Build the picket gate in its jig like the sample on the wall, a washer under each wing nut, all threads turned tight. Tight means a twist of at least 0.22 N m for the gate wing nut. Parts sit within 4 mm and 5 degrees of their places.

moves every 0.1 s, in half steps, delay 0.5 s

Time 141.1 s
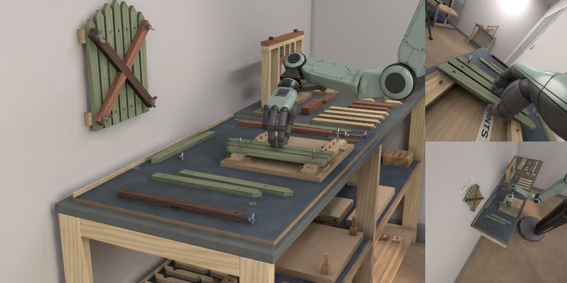C517 R546629661488596476455474415036t519528649i531584650m508584650r487548579e628583648

R427498531505556497500
R431498528505558497500
R435498527505556497500
R435500527505556497500
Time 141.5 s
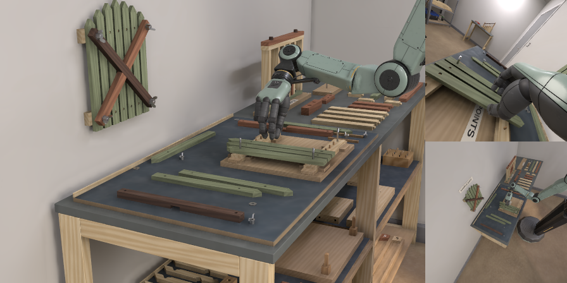C517 R539623665487597478449475418036t519528649i531584650m508584650r487548579e623581651

R435502527505556497500
R435500527505558497500
R436500526503558495500
R436502526503556495500
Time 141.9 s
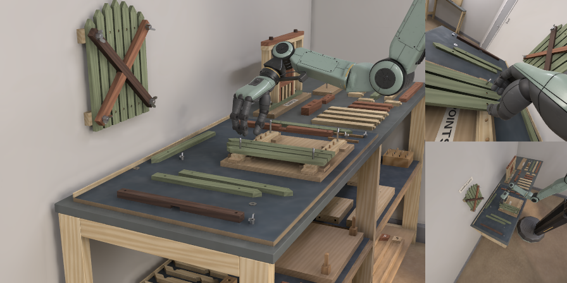C517 R522623672485598487421480442036t519528649i531584650m508584650r487548579e621580650

R433506527503556495500
R431512528501556496500
R433518529501554496500
R435524529500550494500
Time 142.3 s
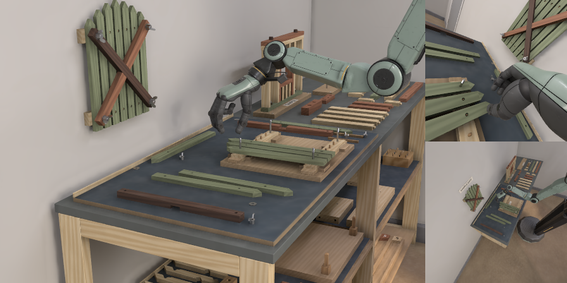C517 R508623679486599496403485480036t519528649i531584650m508584650r487548579e618580648

R441524527501540496500
R445520526501528498500
R451518525502518500500
R462516520
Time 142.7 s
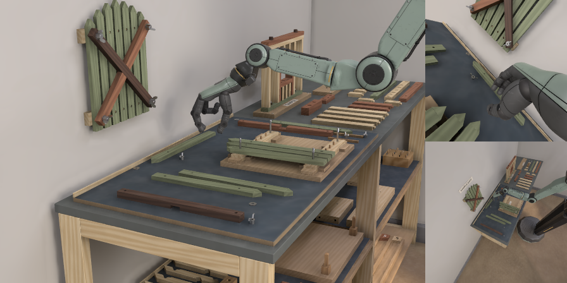C517 R493624685490600501403490521036t519528649i531584650m508584650r487548579e608576647

R477514514
R491508506
R499502502
hold
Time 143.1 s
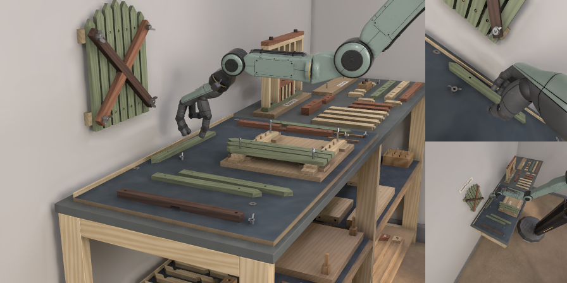C517 R482629690495600502412494548036t519528649i531584650m508584650r487548579e592566649

hold
R500510500t500501500i499499500
R500520502
R500524502
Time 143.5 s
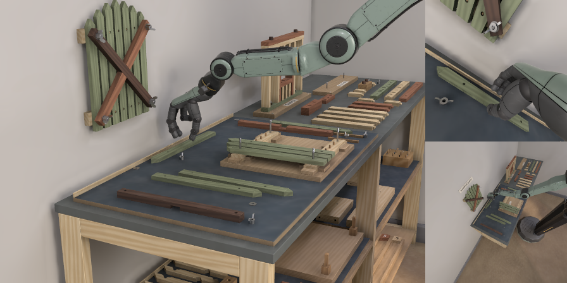C517 R474632694495600503415494552036t519528649i531584650m508584650r487548579e584558652

R500522500
R500520500
R502516500
R504508499498502499500
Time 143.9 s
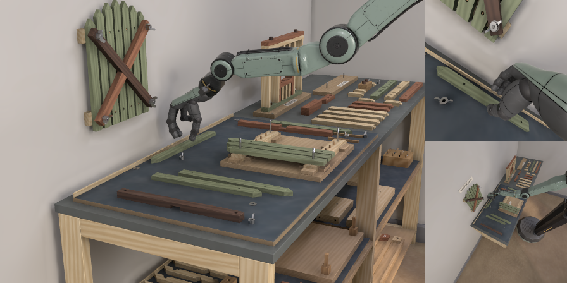C517 R474633694495600504415494552036t519528649i531584650m508584650r487548579e584558652

R503504497497502497500
R503504497497500495500t500499500
R505502497497500495500t500498500
R507502496497500495500t500497501
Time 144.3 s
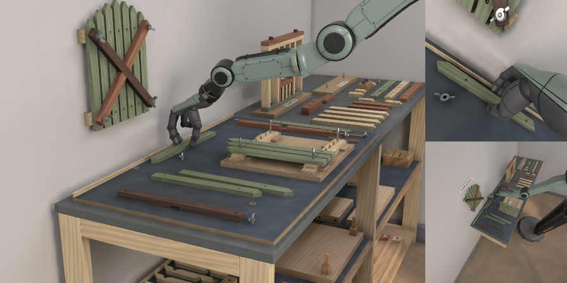C517 R474638695495600503415494552035t519529649i530583650m508584650r487548579e582556653

Rt500497501
R504502499500500498500
R502502500500500498500t500497500
Rt500497500
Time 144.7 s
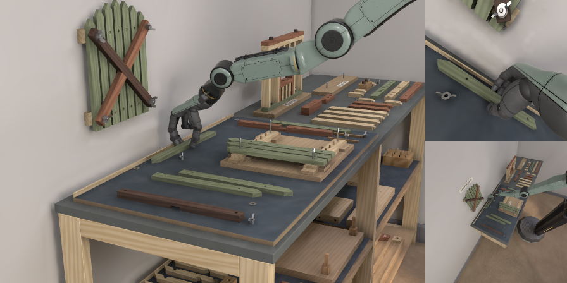C517 R475639694497600502415496553033t519531648i530583650m508584650r487548579e581554653

hold
hold
Rt500501500i501498500m500499500
Rt500505500i500494500m500495500
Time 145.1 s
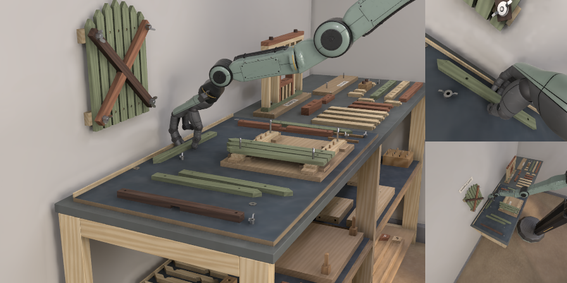C517 R476639694499600500415499553034t519530649i530583650m508584650r487548579e581554653

hold
Rt500505500i500494500m500495500
Rt500504500i500493499m500495500
Rt500505500i500493499m500495500
Rt500501499i500498499m500499499
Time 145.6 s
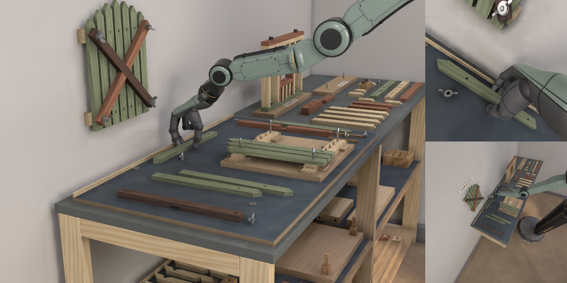C517 R476639694500600500415500553036t519528649i531583650m508583650r487548579e580554653

Rt501508498i499496499m500497498r500500499
Rt501515496i499492498m500494497r500500496
Rt502520495i498490497m500491497
R502502500r500500496
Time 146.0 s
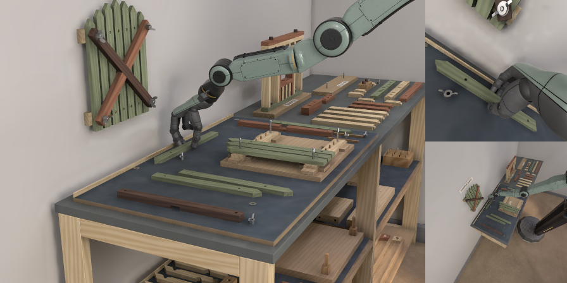C517 R476639694500600500415500553026t520533649i531577650m508578650r487548579e581554653

Ri498489497m499491497r500500497
Rr500500497
Rr500501497
hold
Rr500501497
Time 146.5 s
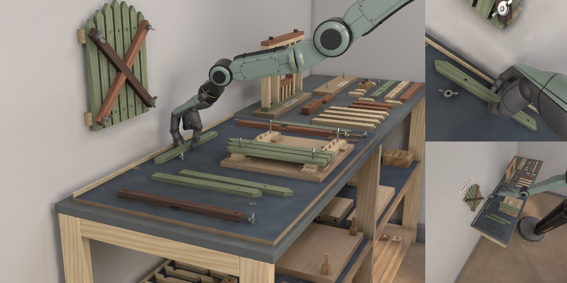C517 R476639694500600500415500553024t520534648i531577650m508578649r487548576e581554653

R500492500e498488500
R500476500r500501497e498472500
R498456500e500462500
R500446500e504462499
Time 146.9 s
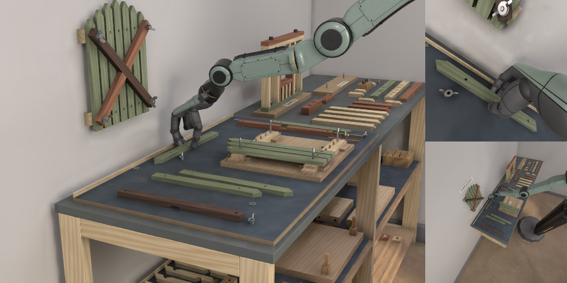C517 R476639693500600500415500553024t520534649i531577650m508577650r487549572e581554653

R502446500i499489497r500502499e506464499
R500454500e502460500
R498460500e498458500
R498470500e494454501
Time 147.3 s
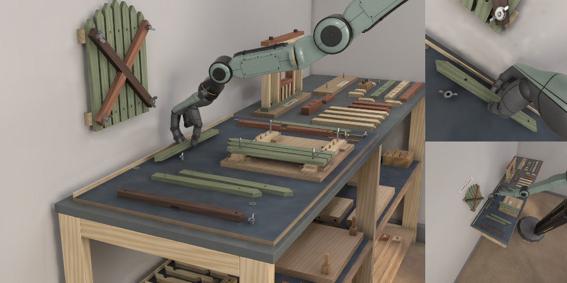C517 R476637693500600500415500553024t519534649i530577650m508577650r487550569e581551653

R500484500e493464504
hold
hold
hold
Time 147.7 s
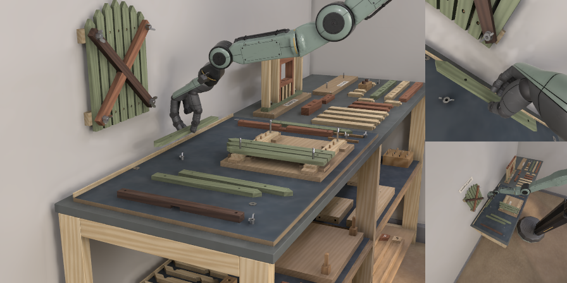C517 R476625693500600500415500553024t519534649i531577650m508577650r487552568e582543653

hold
R516494496
R531490490
R546488484500508498500
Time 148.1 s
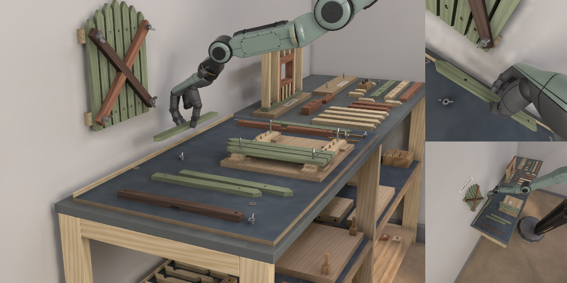C517 R476622693500600500415500553024t519534649i531577650m508577650r487552568e580536653

R553482483497520497500
R559482481497530497500
R565480480497542495500
R573480478494552491500
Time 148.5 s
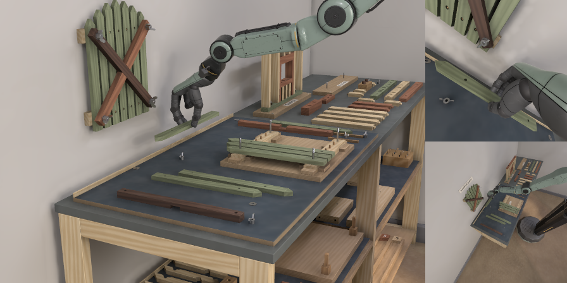C517 R478621693500600500415500553024t519534649i531577650m508577650r487552568e583539653

R577480477492556492500
R577482477490556494500
R575488479490556494500
R573494480490556492500
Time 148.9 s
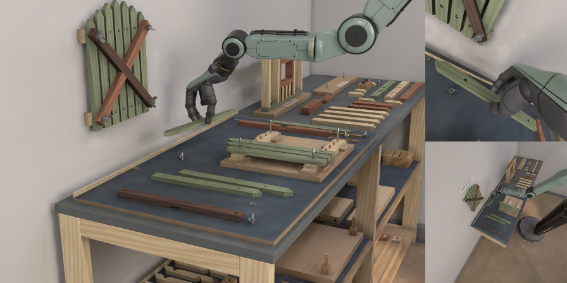C517 R490618689501600498426502567024t519534649i531577650m508577650r487552568e595551647

R573502478490556494500
R573510478491558496500
R577518479489558497500
R577520479489556499500
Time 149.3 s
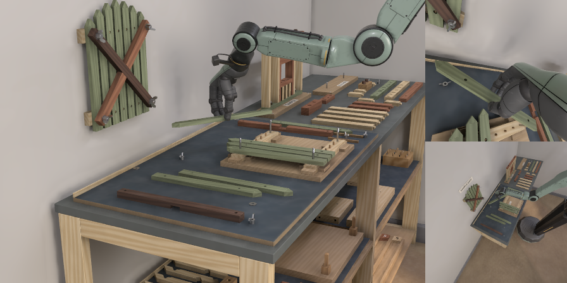C517 R507613684502600490459510591024t519534649i531577650m508577650r487552568e604558641

R581526478490556500500
R584530475490554500500
R581532476492542500500
R569532479496526499500
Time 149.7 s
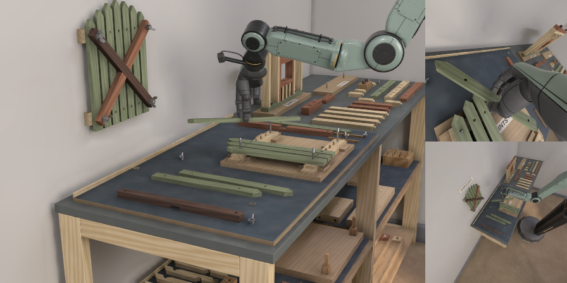C517 R523614678498598483501517598024t519534649i531577650m508577650r487552568e610561637

R549532484498512499500
R531526490
R514516497
hold
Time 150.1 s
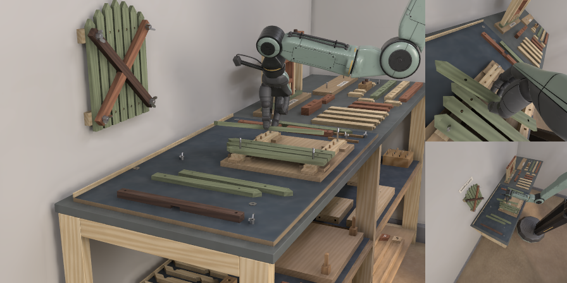C517 R540620673489597478539525589024t519534649i531577650m508577650r487552568e620565635

hold
hold
R500502500500502500500
R500506500
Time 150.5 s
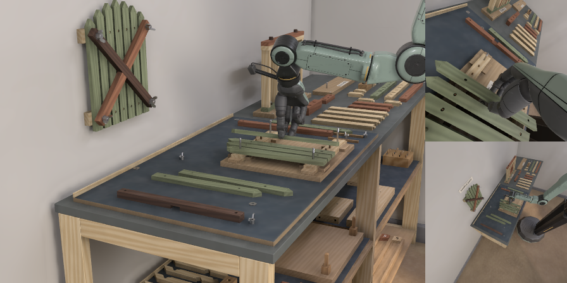C517 R550626670487597478546526585024t519534649i531577650m508577650r487552568e630568633

R500506500
R500506500
R500506500
R500506500
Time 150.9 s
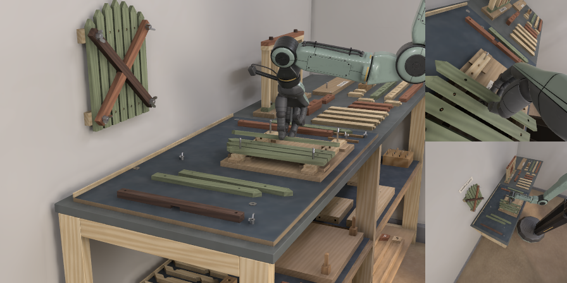C517 R550627670487597477546526585024t519534649i531577650m508577650r487552568e630568633

R500506500
R500506500
hold
hold
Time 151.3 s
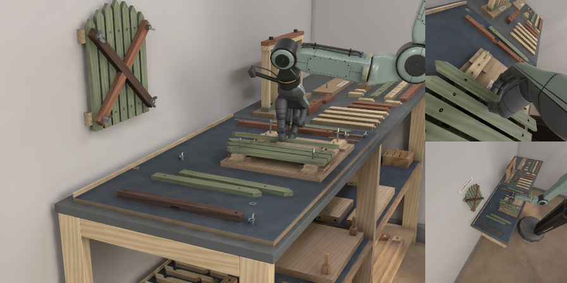C517 R550628670487597478547526585024t519534649i531577650m508577650r487552568e630568633

hold
Rt501510498i499495499m500496499
Rt499500500i500499500m500499500
Rt500499500i500501500m500501500
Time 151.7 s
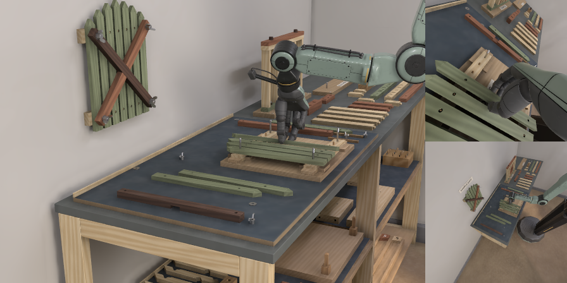C517 R550630670487597478547526585024t519534649i531577650m508577650r487552568e630568633

hold
Rt500500499i500501500m500501500
Rt500499500i500501500m500501500
Rt500495500i500506500m500505500r500498504
Rt500496500r500499506
Rr500499506
Rr500499506
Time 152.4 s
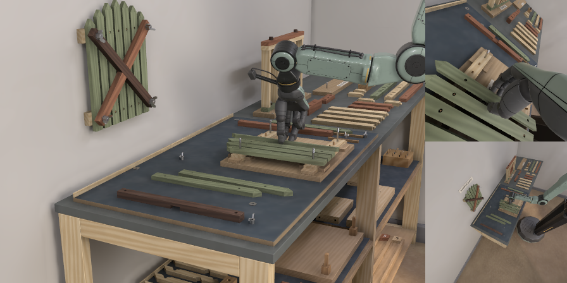C517 R550630670487597478547526585027t519532649i531578651m508579650r487552568e630568633

Ri500500499m500501500r500498505
Rr500498505
hold
hold
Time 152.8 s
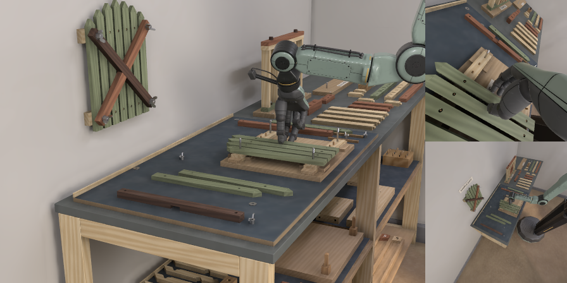C517 R550629670487597478547526585034t519529649i531582651m508582650r487551571e630568633

R500480500r500500501
R498460499500498500500
R491450490502490500500
R484454479504478499500
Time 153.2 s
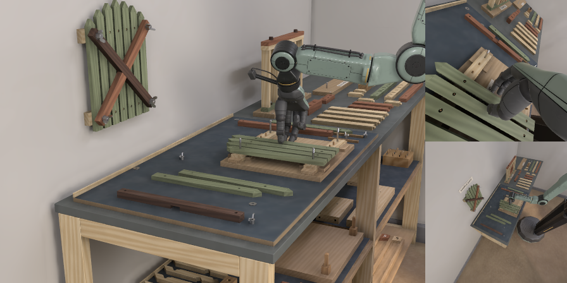C517 R550629670487597478547526585036t519529648i531583650m508584650r487549578e630568633

R476470469503460497500
R472486462505446497500
R472496462508442498500
R472498464506442500500
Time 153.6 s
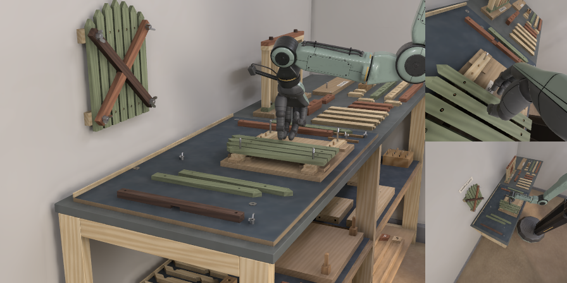C517 R550625670487597478546526585036t519528648i531584650m508584650r487549580e630568633

R475498465507442502500
R477500465507442502500
R477500467507442502500
R477500467507442502500
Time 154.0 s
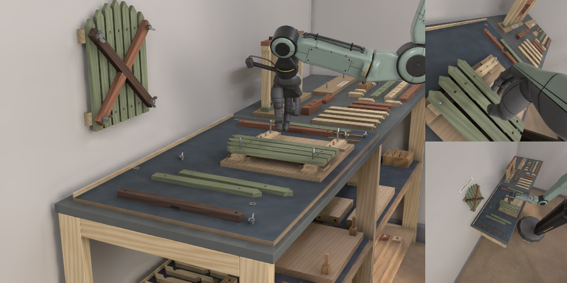C517 R545618664495598478521522595036t519528648i531584650m508584650r487549580e630568631

R477500467505442505500
R478500468503442505500
R480502470503442505500
R480502470504444507500
